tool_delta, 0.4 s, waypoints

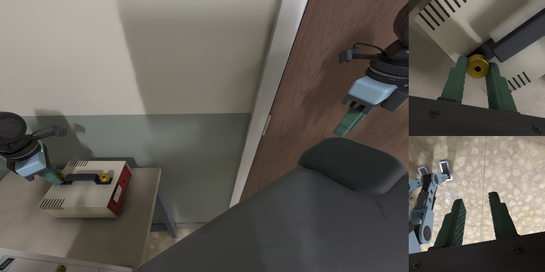R 327 255 285, 0 100 0, 86 0 51, 30. L -454 446 270, 0 100 0, 63 0 -77, 25. Base. Camera 565, 0 70 71, 100 0 0

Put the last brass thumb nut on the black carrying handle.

R500500500 L502495501500500602475 B500500500
